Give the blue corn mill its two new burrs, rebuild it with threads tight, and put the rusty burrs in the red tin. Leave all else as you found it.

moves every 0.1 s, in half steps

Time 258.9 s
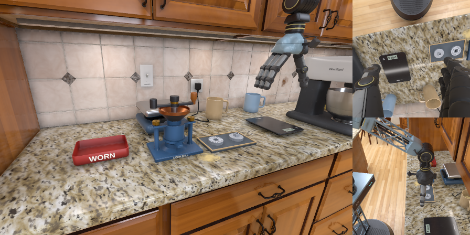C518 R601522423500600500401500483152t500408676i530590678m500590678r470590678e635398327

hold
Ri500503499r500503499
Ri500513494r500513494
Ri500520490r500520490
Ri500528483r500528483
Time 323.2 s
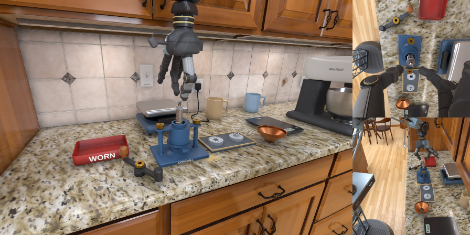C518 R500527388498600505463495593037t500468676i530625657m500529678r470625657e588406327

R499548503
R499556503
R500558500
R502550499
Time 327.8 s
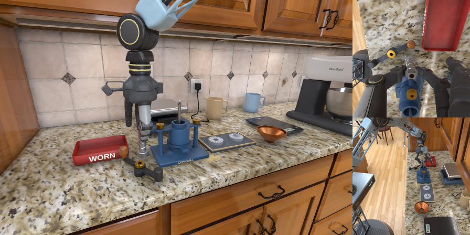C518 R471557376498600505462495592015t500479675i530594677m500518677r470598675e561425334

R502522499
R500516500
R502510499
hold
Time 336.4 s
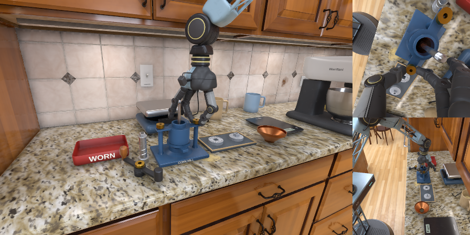C518 R515551395500600501426499567019t500477675i530596676m500519677r470596676e591412342

Rt500528487m500457476
hold
Rt500515494m500477490
Rt500501500m500499500
Rt500499500m500501500
hold
Rt500499499
Rt500499500m500499500
Rt500496500m500503500
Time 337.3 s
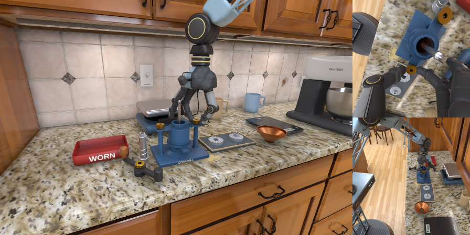C518 R515550394500600501426499567025t500475675i530595676m500523678r470595676e592412342

Rt500495500m500503499
Rt500497500m500503499
Ri500510495m500503500r500510495
R498494501503502503500i500519489r500519489
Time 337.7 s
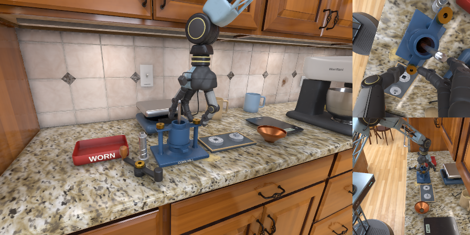C518 R515550395500600501426499568032t500471675i530600674m500526677r470600674e592412342

R493484504509506509500t500499501i500520488m500502501r500520488
R496480514513510515500i500518488r500518488
R506486525516512516500i500511492r500511492
R508492537513512513500i500507495r500507495
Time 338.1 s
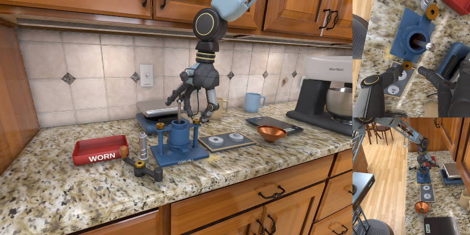C518 R515547398491599511432486572037t500467676i530621661m500527678r470621660e594408337

R501496540507512508500
R487500536503512503500
R475502527502512499500t500504499r500501499
R467502515500512500500
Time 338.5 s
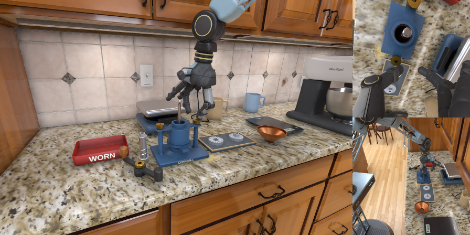C518 R512547405490599513439483577035t500469676i530623659m500527678r470622660e593409338

R463500502501514502500t500504499
R466500486501514502500
R473500475500512500500
R485500469500512500500
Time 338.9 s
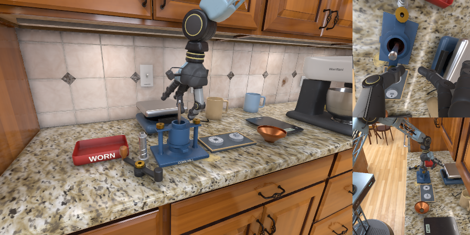C518 R506547402491599514446483583031t500473675i530623659m500527678r470622660e588411337

R499502466500512500500
R512500466500512500500t500498501
R524498471500512500500t500495501
R536500482500512500500t500493502
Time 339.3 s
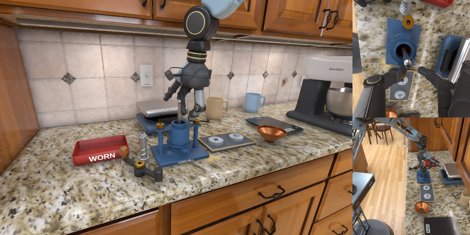C518 R508547396491598515454483587028t500476674i530623659m500527678r470622660e588408332

R544502494499512498500t500491502
R546504510499512498500t500491502
R539506523499512498500t500493502
R528504533500512500500t500495502
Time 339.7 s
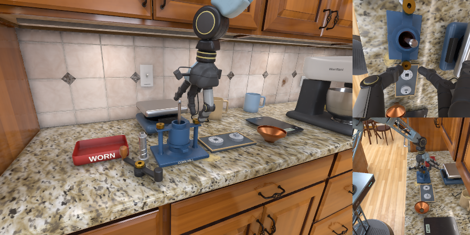C518 R516546398493599515462483591037t500467676i530623659m500527678r470622660e591406330

R515504539502512499500
R502502539502512499500
R489504535500512500500t500503500
R475502527500510500500t500505499
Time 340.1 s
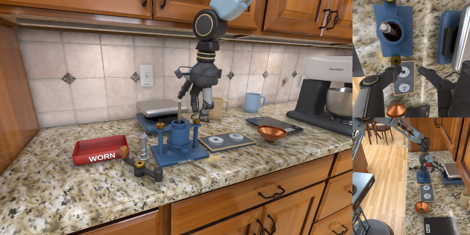C518 R517546406495599515470484594040t500465677i530623659m500527678r470622660e590408333

R465502516502512499500t500506499
R460502501503514501500t500505499
R461502485503514501500
R475500477500512500500
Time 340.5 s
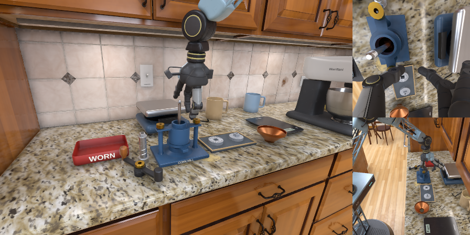C518 R509547405497599517478483596032t500473675i530623659m500527678r470622660e584410334

R487500468500512500500
R499500465500512500500t500497501
R513498464500512500500t500495501
R528500470500512500500t500493502
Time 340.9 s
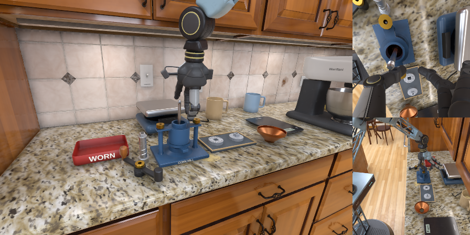C518 R509546398498598517487483598029t500475675i530623659m500527678r470622660e583409329

R540502480500512500500t500492502
R544504494499512498500t500492502
R543506509499512498500t500493501
R537506522499510498500t500495501
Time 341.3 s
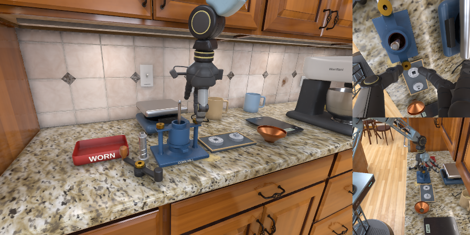C518 R517546397499599517496483598038t500466676i530623659m500527678r470622660e586406326

R529504530500510500500
R516502537502512499500t500501500
R502502539502514499500t500504500
R487502536500512500500t500506499
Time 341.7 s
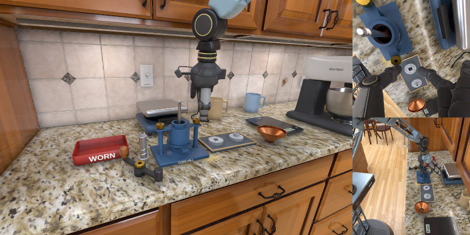C518 R521546404501599517504483599040t500464677i530623659m500527678r470622660e586407328

R472502528501512502500t500507499
R461502515503514501500t500505499
R461502498502514499500t500503500
R470500487502512499500
